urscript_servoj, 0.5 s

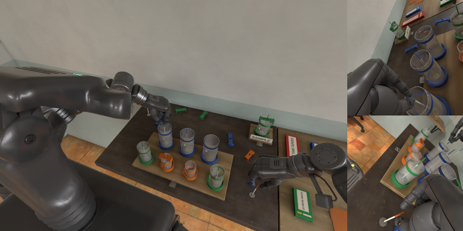R joints 69 87 -66 112 127 -73 -71, 336 -321 84, 0 7 -100, 0 100 7, 6, tips 15 32 124, 15 62 126, 7 44 74, -10 40 66, -21 39 59. L joints 80 44 -61 118 81 -70 12, 430 61 157, 5 -7 -100, -49 87 -9, 0, tips 15 -38 124, 17 -53 126, 7 -44 73, -10 -40 65, -21 -40 59. Torso joints 253. Base. Camera -5 -198 652, 66 32 -68, 39 -92 -6
servoj([1.2110, 1.5167, -1.1478, 1.9629, 2.2102, -1.2823, -1.2315]) # right
rq_move(240) # right
set_thumb([0.015, 0.032, 0.124]) # right
set_index([0.015, 0.062, 0.126]) # right
set_middle([0.007, 0.044, 0.074]) # right
set_ring([-0.010, 0.040, 0.066]) # right
set_little([-0.021, 0.039, 0.059]) # right
servoj([1.4047, 0.7609, -1.0661, 2.0644, 1.4208, -1.2277, 0.2026]) # left
rq_move(255) # left
set_thumb([0.015, -0.038, 0.124]) # left
set_index([0.017, -0.053, 0.126]) # left
set_middle([0.007, -0.044, 0.073]) # left
set_ring([-0.010, -0.040, 0.065]) # left
set_little([-0.021, -0.040, 0.059]) # left
set_torso([0.253])
set_base([0.000, 0.000, 0.0000])

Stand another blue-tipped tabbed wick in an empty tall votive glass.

rq_move(255) # right
set_thumb([0.016, 0.038, 0.124]) # right
set_index([0.016, 0.055, 0.126]) # right
servoj([1.4005, 0.7623, -1.0680, 2.0678, 1.4164, -1.2246, 0.2038]) # left
set_thumb([0.015, -0.039, 0.124]) # left
set_index([0.017, -0.052, 0.126]) # left
set_middle([0.007, -0.044, 0.072]) # left
set_little([-0.021, -0.040, 0.058]) # left
set_base([0.000, 0.000, -0.0002])
